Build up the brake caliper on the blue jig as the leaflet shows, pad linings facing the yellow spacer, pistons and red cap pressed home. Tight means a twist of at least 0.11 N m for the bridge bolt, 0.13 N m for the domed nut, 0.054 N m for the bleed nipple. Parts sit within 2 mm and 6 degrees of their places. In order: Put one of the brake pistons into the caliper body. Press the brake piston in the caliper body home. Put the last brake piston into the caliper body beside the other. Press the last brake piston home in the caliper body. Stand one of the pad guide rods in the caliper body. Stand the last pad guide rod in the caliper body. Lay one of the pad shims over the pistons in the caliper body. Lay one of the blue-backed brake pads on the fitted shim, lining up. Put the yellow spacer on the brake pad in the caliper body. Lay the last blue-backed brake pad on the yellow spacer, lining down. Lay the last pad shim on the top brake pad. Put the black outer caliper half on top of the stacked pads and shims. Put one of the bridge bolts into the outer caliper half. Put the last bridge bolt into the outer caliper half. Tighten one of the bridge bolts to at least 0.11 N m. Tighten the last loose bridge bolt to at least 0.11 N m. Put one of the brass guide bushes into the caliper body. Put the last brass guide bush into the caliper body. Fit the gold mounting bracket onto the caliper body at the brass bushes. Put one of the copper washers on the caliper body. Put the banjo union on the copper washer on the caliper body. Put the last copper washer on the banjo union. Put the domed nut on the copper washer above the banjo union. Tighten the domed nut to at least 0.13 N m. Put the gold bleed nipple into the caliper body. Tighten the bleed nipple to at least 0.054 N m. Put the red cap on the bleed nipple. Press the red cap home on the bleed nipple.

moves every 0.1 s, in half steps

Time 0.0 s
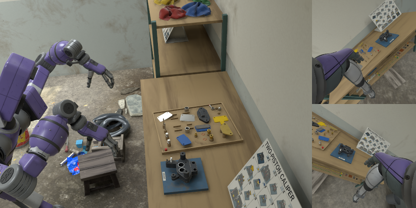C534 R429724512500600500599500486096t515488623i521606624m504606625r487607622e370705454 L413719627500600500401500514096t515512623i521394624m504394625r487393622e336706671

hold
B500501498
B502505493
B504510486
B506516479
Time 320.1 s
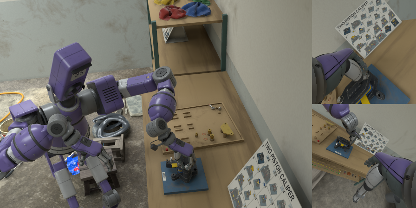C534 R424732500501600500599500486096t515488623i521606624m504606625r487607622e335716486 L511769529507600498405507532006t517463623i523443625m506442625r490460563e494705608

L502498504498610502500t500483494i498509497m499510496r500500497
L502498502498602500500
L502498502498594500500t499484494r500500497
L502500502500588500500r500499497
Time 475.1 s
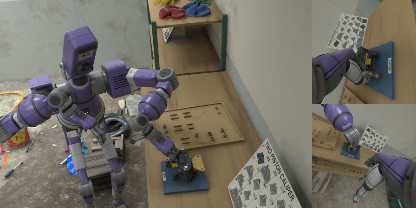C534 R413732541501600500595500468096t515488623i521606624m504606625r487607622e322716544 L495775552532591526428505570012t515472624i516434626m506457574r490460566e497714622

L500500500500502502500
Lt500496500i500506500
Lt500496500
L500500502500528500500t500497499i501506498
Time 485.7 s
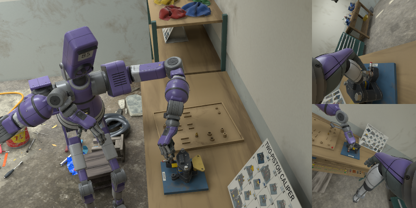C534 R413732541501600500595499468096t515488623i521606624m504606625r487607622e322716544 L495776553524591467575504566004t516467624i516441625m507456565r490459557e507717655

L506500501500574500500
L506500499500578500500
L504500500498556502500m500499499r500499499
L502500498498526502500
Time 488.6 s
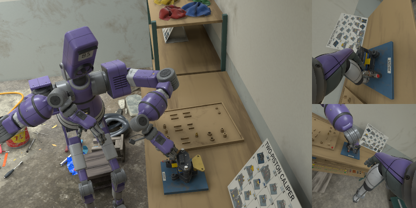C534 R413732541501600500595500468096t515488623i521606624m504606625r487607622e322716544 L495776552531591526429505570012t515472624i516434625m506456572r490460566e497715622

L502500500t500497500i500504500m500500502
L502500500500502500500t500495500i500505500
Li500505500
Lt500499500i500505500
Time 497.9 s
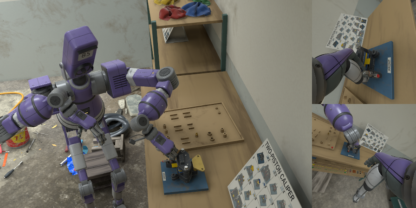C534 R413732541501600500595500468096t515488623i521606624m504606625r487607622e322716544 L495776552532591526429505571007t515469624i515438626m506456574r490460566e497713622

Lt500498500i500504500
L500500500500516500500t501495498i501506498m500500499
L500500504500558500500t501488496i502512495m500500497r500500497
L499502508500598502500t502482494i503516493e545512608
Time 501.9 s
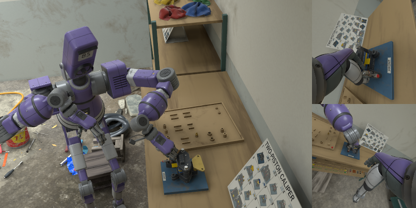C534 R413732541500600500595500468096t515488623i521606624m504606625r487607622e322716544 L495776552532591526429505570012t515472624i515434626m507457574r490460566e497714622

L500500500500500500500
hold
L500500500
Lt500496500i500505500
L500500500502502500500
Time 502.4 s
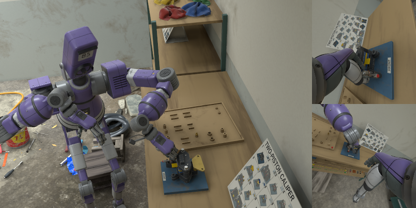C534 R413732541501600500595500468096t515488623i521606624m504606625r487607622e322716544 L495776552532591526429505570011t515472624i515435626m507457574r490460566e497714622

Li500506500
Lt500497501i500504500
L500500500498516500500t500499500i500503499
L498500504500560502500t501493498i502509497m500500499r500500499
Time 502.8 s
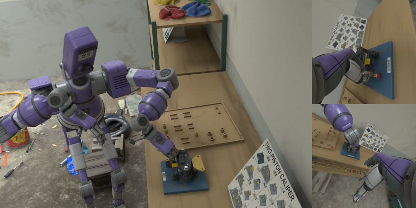C534 R413732541501600500595500468096t515488623i521606624m504606625r487607622e322716544 L495776552533591525432505573007t515470625i515439626m507457574r490460566e498714623

L497502508500598502500t502486495i503515495m500500497r500500497
L499500510500614500500t501482494i503516494
L499500510500610500500i503517494m500500497r500500497
L501502508500594502500m500500497r500500497
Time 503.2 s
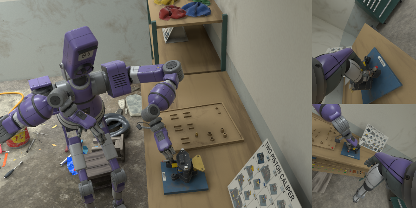C534 R413732541501600500595500468096t515488623i521606624m504606625r487607622e322716544 L495776552541591498498504600004t516468624i517441625m507457571r490459563e505715644

L501502508498582502500m500500497e508496566
L503500508498572502500m500500497r500500497
L503500506500564502500
L504502504500560500500t503484495m500500497r500499497
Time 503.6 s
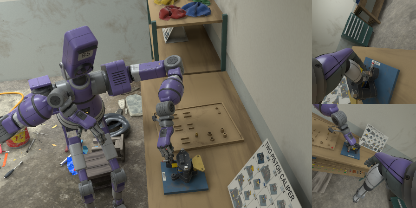C534 R413732541501600500595500468096t515488623i521606624m504606625r487607622e322716544 L495776553533591477548504587004t514468624i518441626m507456568r490459559e506714654

L506500503500558500500
L506500503500556500500
L506502503500564500500m500499497r500499498
L506502503500574500500
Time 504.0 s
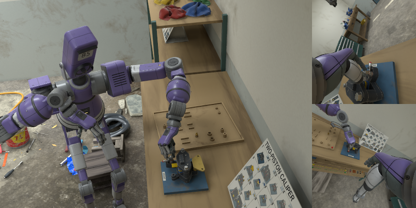C534 R413732541501600500595500468096t515488623i521606624m504606625r487607622e322716544 L495776553521591465580504560004t516468624i518441626m507456565r490458557e507718654

L506500501500576500500
L504500500500554502500
hold
hold
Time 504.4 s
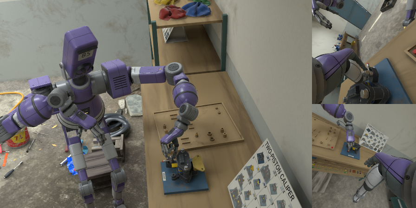C534 R413732541500600500595500468096t515488623i521606624m504606625r487607622e322716544 L495776553506591460596506527005t516468624i518441626m507455563r490458556e506721647

L500500500500500498500
hold
hold
L500500498500502500500t502487496i501514495r500499500
L500500498500496500500t501495499i500505499
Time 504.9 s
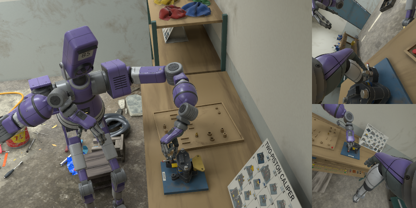C534 R413732541501600500595500468096t515488623i521606624m504606625r487607622e322716544 L495776553507591460596505527005t516468624i518441626m507455563r490458556e506721647

L500500498502470500500t500501500i500499500r500501500
L498500498502440498500r500501500
L496500498500426498500t499502500i500498500
L494498499498432500500t500503500i500498500
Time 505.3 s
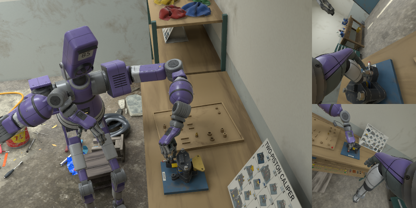C534 R413732541501600500595500468096t515488623i521606624m504606625r487607622e322716544 L496776553521591465582503558008t516469624i518438626m507455563r490458556e507718653

L496498498498442502500t500504500i500497500
L496500496500446502500
L496500496500448500500t500501500i499497500m500501503r500501503
L496500496500444500500t499499500i498498499m500501507r500501505e496490486
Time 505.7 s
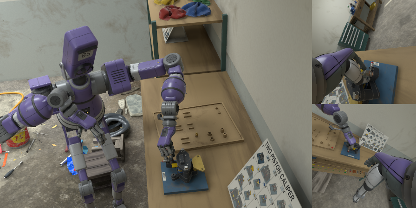C534 R413732541500600500595500468096t515488623i521606624m504606625r487607622e322716544 L495776552532591475553504584012t516473624i518435626m507456563r490458556e506710654

L498500496500436500500t499499500m500501509r500502506e504526485
L501500494500428500500r500501506e505536471
L503498494498420500500i499500500m500500505r500500505e498526450
L501500492500404500500r500500504
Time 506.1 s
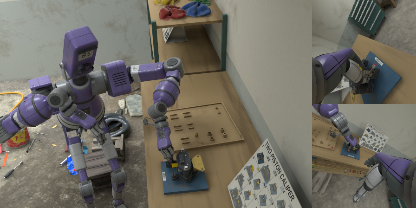C534 R413732541500600500595500468096t515488623i521606624m504606625r487607622e322716544 L495776552540592493507504600012t515472624i516434625m507457572r490460564e506715647

L501498490500390498500
L503498488500384498500e459494372
L503500492500396498500e457506388
L502504498502438498500e470506433
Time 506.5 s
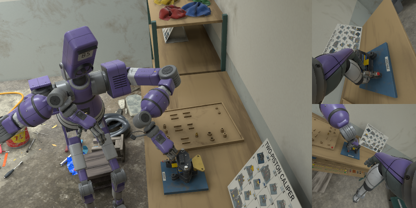C534 R413732541500600500595500468096t515488623i521606624m504606625r487607622e322716544 L495776552534592522437505577012t515472624i515434625m507457574r490460566e499714625

L500502500502474498500
hold
hold
L500500500500504500500t500497500i500503500
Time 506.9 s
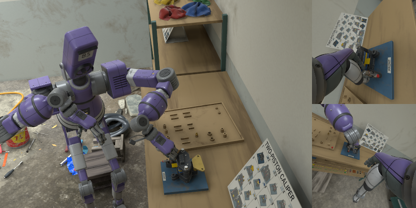C534 R413732541500600500595500468096t515488623i521606624m504606625r487607622e322716544 L495776552532591526428505570012t515472624i515434625m507457574r490460566e497714621

L498500500t500495500i500504500
Li500505500
L500500500500506500500t500496500i501505500
L498500502500546500500t500499500i500501500
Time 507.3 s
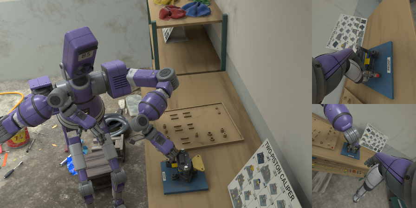C534 R413732541501600500595500468096t515488623i521606624m504606625r487607622e322716544 L495776552532591525431505572006t515469625i515438626m507457574r490460566e498714622

L499500506500588502500t501493498i501506498m500500499r500500499
L499500510500614502500t502485495i502512495m500500497r500500497e547514627
L499500512500616502500t500482494i502515495e537522627
L503502510498600500500m500500497r500500497e519512598
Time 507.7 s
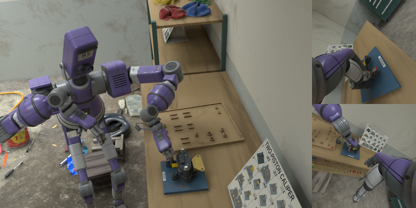C534 R413732541501600500595499468096t515488623i521606624m504606625r487607622e322716544 L495776552541591500492503600003t518467624i516441625m507457572r490460564e505716643

L505502505498586500500i502514495m500500497r500500497e508492570
L505500505498574502500m500500497
L506500503498566502500m500500497r500500497
L508500501498560500500
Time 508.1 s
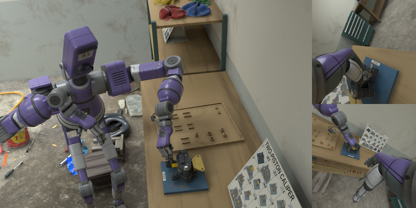C534 R413732541501600500595500468096t515488623i521606624m504606625r487607622e322716544 L494776553534592478546504589002t517466624i516441625m507457568r490460560e506715654

L508500501498556500500m500500497r500499497
L508500499500556500500
L508500499500562500500
L510500499500572500500t497485495m500500497r500499498
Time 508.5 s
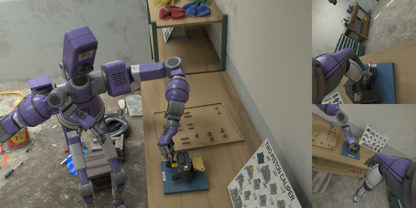C534 R413732541501600500595499468096t515488623i521606624m504606625r487607622e322716544 L495776553523592467578504563002t518466624i516441625m507456566r490459558e507718654

L510500497498578502500
L505498495496562502500
L503498494496532502500m499499499r500498499
hold
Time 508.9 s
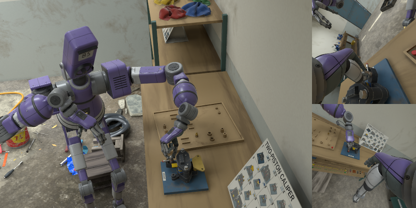C534 R413732541500600500595500468096t515488623i521606624m504606625r487607622e322716544 L495776554506591460596505527003t517466624i516441625m507456563r490458556e507721648

hold
Lt497486495m500499500
Lt498493498i501506498
L499498492500496500500t500501500i500499500m500501500
L497498492500470498500m500501500
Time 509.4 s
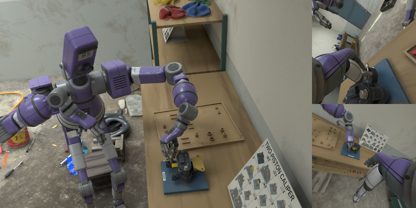C534 R413732541501600500595500468096t515488623i521606624m504606625r487607622e322716544 L495776553507592460595505529005t518468624i516440625m506455563r490456555e507721647

L497498492500440498500t499501500i499498500
L495498495500426500500t499501500i500498500
L496498496498432500500t499502500
L496500496498440500500i500499500
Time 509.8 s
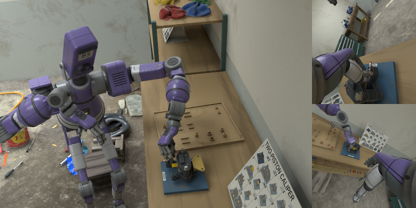C534 R413732541500600500595500468096t515488623i521606624m504606625r487607622e322716544 L495776553526591468571504570008t518470624i516437625m506456563r490456555e507716654

L496500496500446500500
L496500498500448502500t499501500m500500502r500502503
L496500498500444502500i500499500e499496492
L498500496500436500500e504526483
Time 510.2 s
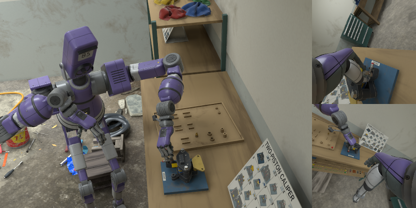C534 R413732541501600500595500468096t515488623i521606624m504606625r487607622e322716544 L495776553535592481540504592010t517471624i516436625m506456564r490458558e506711653

L501498494500428498500t499500500m500501503r500501502e504538469
L501498492498422498500t499501500i500499500m500502504r500501504
L501498490498406500500t498501500m500500507r500501505e486500417
L501500490500390500500r500501505e471486385
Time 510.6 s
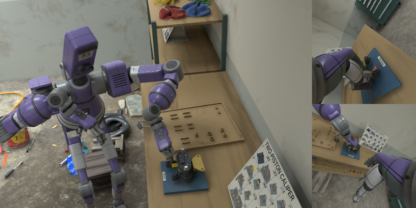C534 R413732541500600500595500468096t515488623i521606624m504606625r487607622e322716544 L495776552540592504481505598011t516472624i516435625m506457569r490459562e505715643

L503500490500384500500m500499504r500500504e459496372
L503500492500396498500i499500500m500500502e457502388
L502502498502436498500m500500502e470506431
L500500500m500500502r500500501
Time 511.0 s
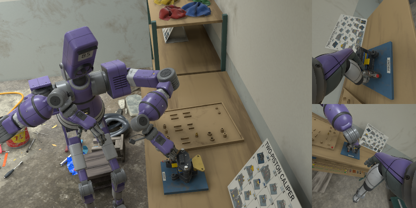C534 R413732541500600500595500468096t515488623i521606624m504606625r487607622e322716544 L495776552532591526429505570011t515472624i515435625m506457573r490459565e498715622

hold
hold
hold
hold
L500500500500502500500t500495500i501504500
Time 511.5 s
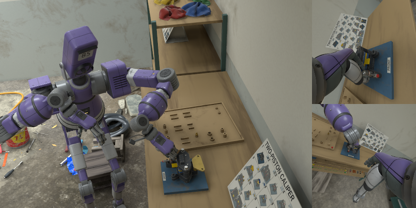C534 R413732541500600500595500468096t515488623i521606624m504606625r487607622e322716544 L495776552532591526429505570011t515472624i515435625m507457574r490460566e498715622

hold
L502500500
L502500500500506500500t500501500i500504500
L500502502500546500500t500497499i500502499
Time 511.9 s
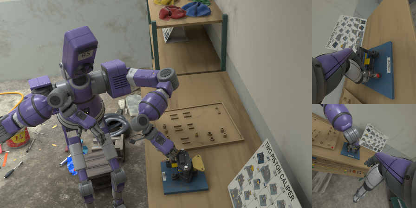C534 R413732541501600500595500468096t515488623i521606624m504606625r487607622e322716544 L495776552533591524433505574008t515470625i516439625m506457574r490460566e498715622

L499502506500590500500t501490497i501507498m500500499r500500498
L497500510500612502500t501483495i502512496m500500497r500500497e545512624
L499500510500614502500t501482494i502513495e534522621
L499500508498600500500t500484495i502515495m500500497r500500497e519510598
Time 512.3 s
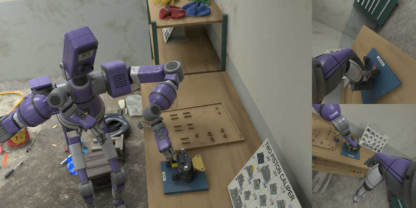C534 R413732541501600500595500468096t515488623i521606624m504606625r487607622e322716544 L495776552541591496502503600003t516467624i516440625m507457571r490460563e505717643

L501500506498584500500m500500497r500500497e508492570
L500500504500574502500m500500497
L502498504500568502500m500500497r500500497
L504500504498560502500
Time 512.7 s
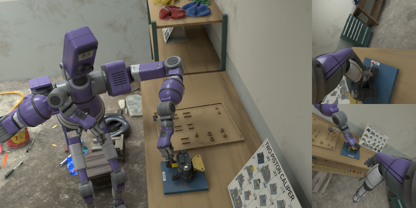C534 R413732541501600500595500468096t515488623i521606624m504606625r487607622e322716544 L495776553533591476551504586004t516467624i516441625m507456568r490459560e506715654

L504500502498558500500m500500497r500499497
L504500502500556500500
L504500502500564500500
L506500501500574500500i503515494m500499497r500499498
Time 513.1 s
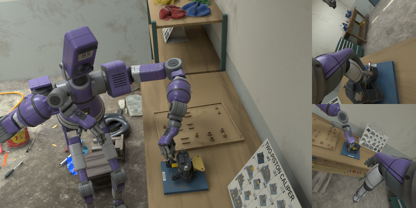C534 R413732541501600500595500468096t515488623i521606624m504606625r487607622e322716544 L495776553520591465582504557003t516467624i516440625m507456565r490459557e507718654

L506500501500578500500
L502498500500558500500
L500498498500528500500
L498498498500508500500
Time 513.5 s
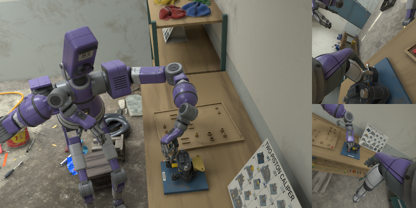C534 R413732541500600500595500468096t515488623i521606624m504606625r487607622e322716544 L496776553507591460596505528004t517467624i517440625m507455563r490458556e507721647

hold
Lt498487496i501514495r500499500
Lt499494498i500506498
Lt500500499i500499500r500501500
L498498498500480500500t500501500r500501500
L496500498502448500500t500501500i501498500
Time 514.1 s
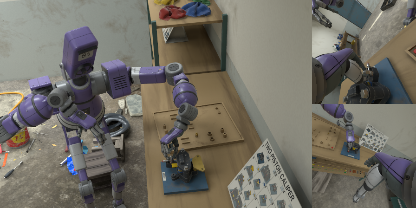C534 R413732541500600500595500468096t515488623i521606624m504606625r487607622e322716544 L496776552509591460594505532007t517469624i516439625m507455563r490458556e507721648

L494500499502428500500t500502500i500498500
L494498499500430500500i500498500
L496498498498442500500i500498500e495462513
L496500498500446500500i500499500
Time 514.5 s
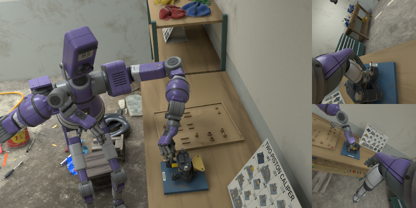C534 R413732541500600500595500468096t515488623i521606624m504606625r487607622e322716544 L496776553526591469570504571010t517471624i516437625m507455563r490458556e506715655

L496500496500446500500e493464493
L496500496500446500500e497492488
L498500496500440500500e502520486
L500500496500432500500t500501500m500501503r500501503e505536475
